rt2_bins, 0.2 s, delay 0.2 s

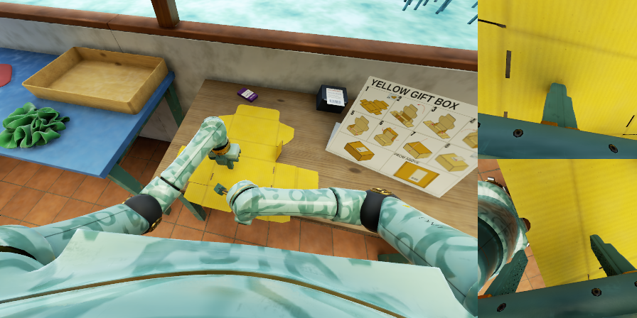R 295 -5 29, 24 -3 -97, 96 -13 25, 90. L 450 72 15, -2 -22 -98, -13 -97 22, 0. Base. Head 6 59. Camera 118 6 620, 52 5 -85, 10 -100 0

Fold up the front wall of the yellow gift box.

0 131 128 118 128 128 128 47 128 129 128 128 128 128 254 128 128 128 128 128
